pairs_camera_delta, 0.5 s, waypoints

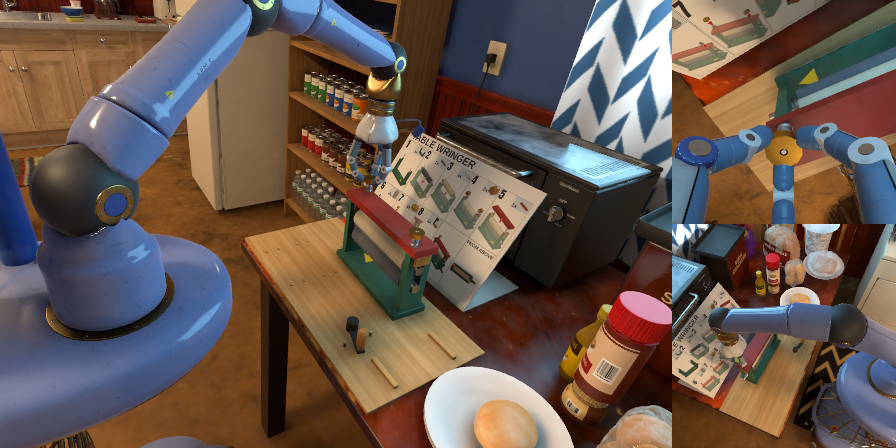R 79 -108 946, -9 85 52, -46 43 -78, 23, tips 0 -19 147, 16 10 146, -18 10 146. Base. Camera 606, 9 -85 -51

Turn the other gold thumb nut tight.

position x=+0 y=+0 z=+0 rotation rx=+1.4 ry=-15.0 rz=-9.4 grip=+5 thumb thumb_x=+0 thumb_y=-3 thumb_z=+0 index index_x=+3 index_y=+2 index_z=+0 middle middle_x=-3 middle_y=+2 middle_z=+0 | base forward=+0 left=+0 turn_left=+0.0
